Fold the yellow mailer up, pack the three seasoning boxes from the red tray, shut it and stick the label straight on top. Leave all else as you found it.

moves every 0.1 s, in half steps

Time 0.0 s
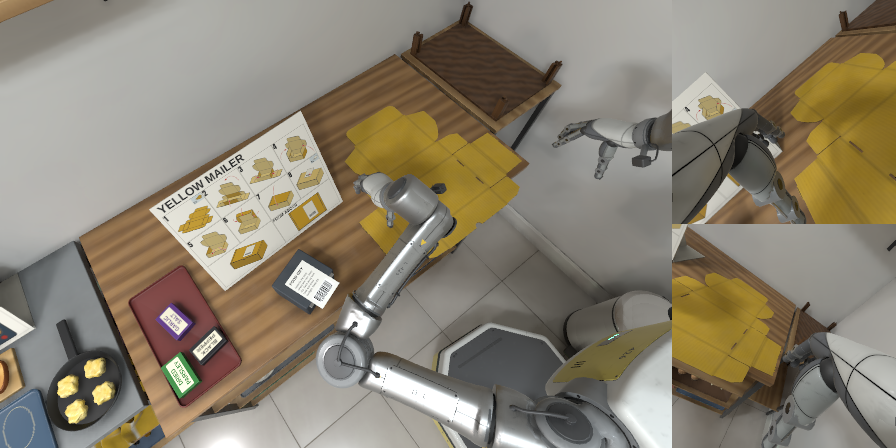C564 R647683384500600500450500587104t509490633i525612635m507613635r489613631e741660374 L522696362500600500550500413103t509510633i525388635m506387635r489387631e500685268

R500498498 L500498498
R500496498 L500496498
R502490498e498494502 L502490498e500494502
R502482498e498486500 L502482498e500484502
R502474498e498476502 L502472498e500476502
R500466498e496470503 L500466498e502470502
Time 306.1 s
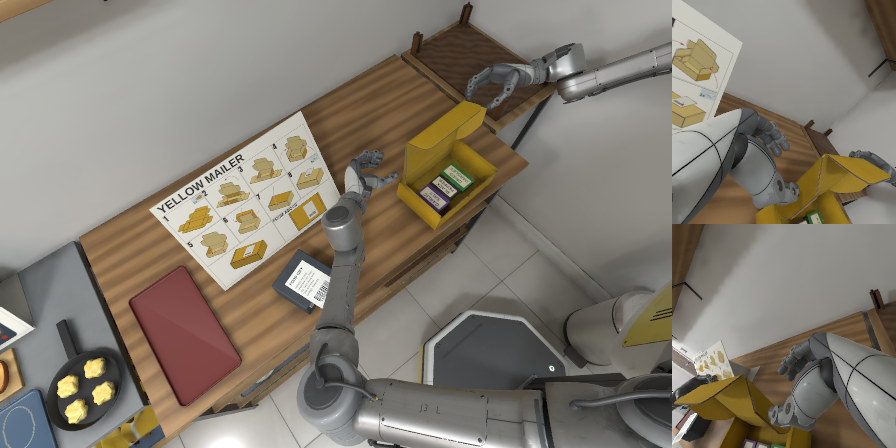C564 R594680433433533433432508573047t513519634i525582635m506582636r488583631e699612402 L526680380580533549554492416048t513481634i524417635m506417635r489417631e499644249

hold
hold
R502498498 L500502455496498513500
L502508416496498523500
L508510413499504529500
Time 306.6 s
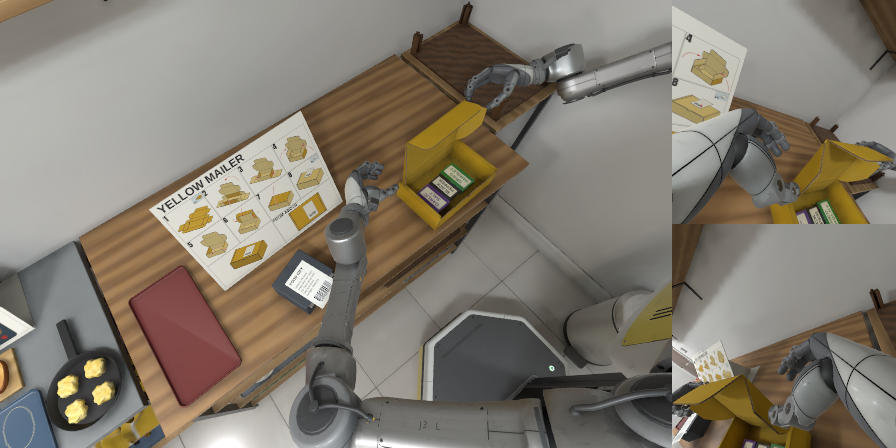C564 R594680433433533433432508572047t513519634i525582635m506582636r488583631e699613402 L526682370576543549556496417048t513481634i524417635m506417635r489417631e497642241

L516512436505512528500
L517514458507520527500
L513516471508524525500
L512516476510526525500
L512516474512526524500e511520496
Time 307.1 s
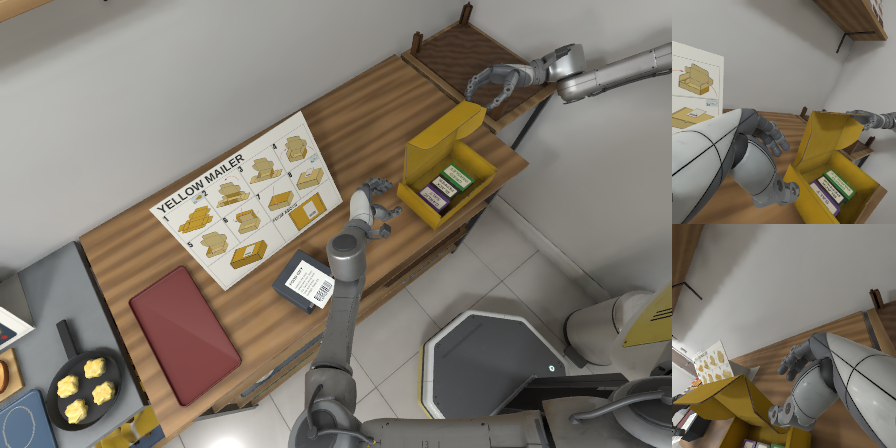C564 R594681434433533433432508573047t513519634i525582635m506582636r488583631e699613402 L530687360572558539538515409048t513481634i524417635m506417636r489417631e497641233

L510514476512526524500e510518498
L508514478510526525500e507512505
L507512483510526525500e503506508
L507514483510526525500
L507514483511526527500
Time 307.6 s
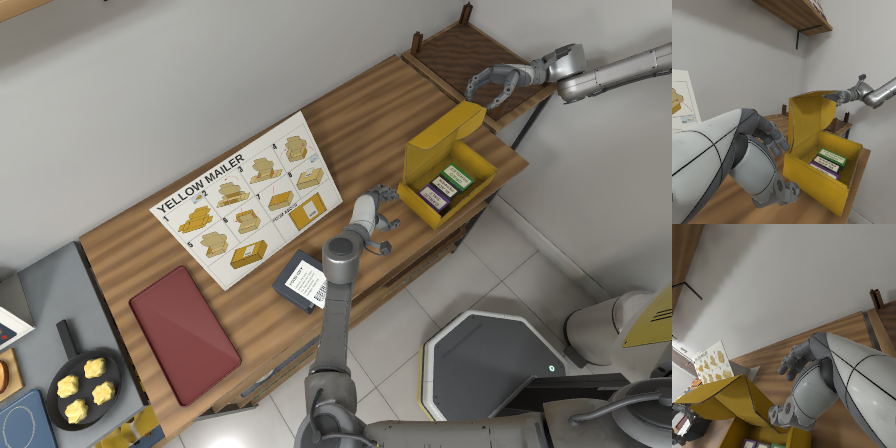C564 R594680433433533433432508573047t513519634i525582635m506582636r488583631e699613402 L531692355565570530511530405048t513481634i524417635m506417636r489417631e499644232

L509514482513524526500
L515516479518522523500
L521520480522520521500
L525522481524520520500
L530524487524520520500
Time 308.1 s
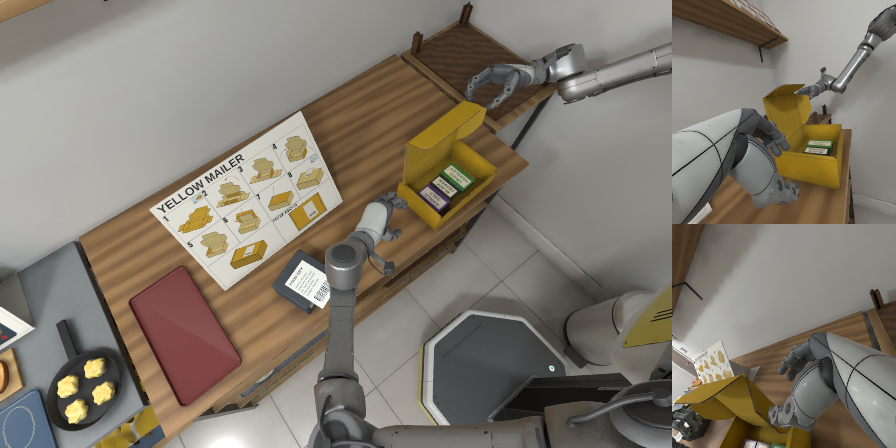C564 R594680433433533433432508573047t513519634i525582635m506582636r488583631e699613402 L535697350555577532485547413048t513481634i524417635m506417635r489417631e503650230

L533524492524518520500
L536522496524518520500
L533522502523520518500
L532520509525520518500
L531516517527520516500
